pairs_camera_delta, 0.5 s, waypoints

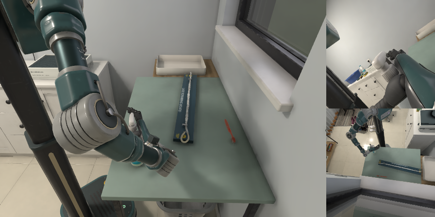R -164 68 726, -97 -8 23, 20 -76 62, 96, tips 17 -36 106, 21 130 107, 4 130 108, -13 130 104, -31 124 84. Base. Camera 638, -1 -81 -58

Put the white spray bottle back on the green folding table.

position x=+58 y=-2 z=-13 rotation rx=-0.1 ry=-0.3 rz=-0.1 thumb thumb_x=-3 thumb_y=+0 thumb_z=+0 index index_x=+0 index_y=+0 index_z=+1 middle middle_x=+0 middle_y=-1 middle_z=+1 ring ring_x=+0 ring_y=+0 ring_z=+0 little little_x=-1 little_y=+1 little_z=-1 | base forward=+0 left=+0 turn_left=+0.0
